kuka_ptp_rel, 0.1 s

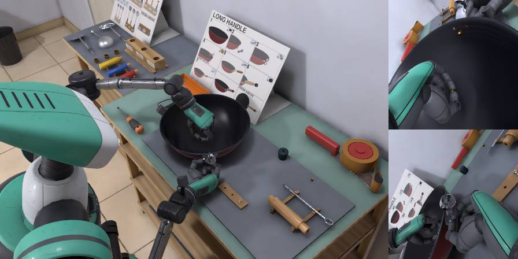R joints 22 13 -40 125 1 -38 111, 502 113 78, 25 97 -2, 94 -25 -22, 0, tips 18 35 106, 19 54 109, 7 44 68, -10 41 61, -22 40 55. L joints 70 74 -50 112 93 -60 -20, 535 246 30, 1 0 -100, -63 78 -1, 0, tips 18 -35 106, 19 -54 108, 6 -44 64, -10 -42 57, -22 -41 52. Torso joints 109. Base. Camera 298 -659 952, 17 71 -68, 95 -30 -8

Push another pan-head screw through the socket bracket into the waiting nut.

L: GRIP(0.3)
